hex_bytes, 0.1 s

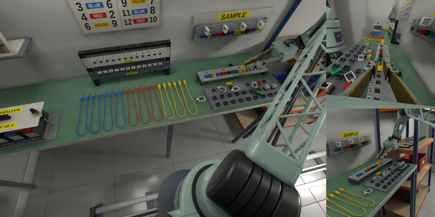R 559 636 756, -90 38 -20, -21 0 98, 20. Base. Camera 1579, 0 84 55, 100 0 0

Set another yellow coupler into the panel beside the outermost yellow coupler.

7E2801810800800800ED6800800800
